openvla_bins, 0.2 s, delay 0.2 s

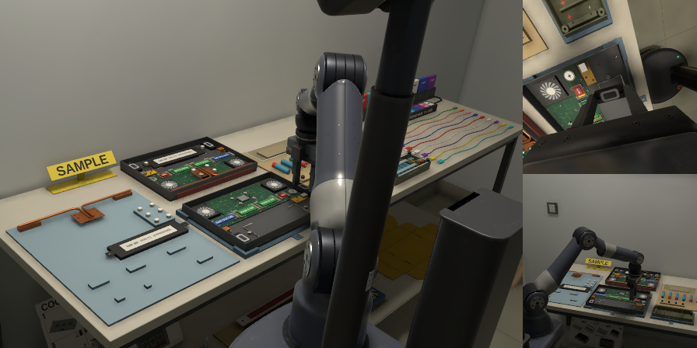R 115 25 1604, -6 92 38, 67 32 -67, 51. Base. Camera 809, 10 -89 -44

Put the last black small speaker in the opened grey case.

134 136 136 128 126 127 100 128 128 128
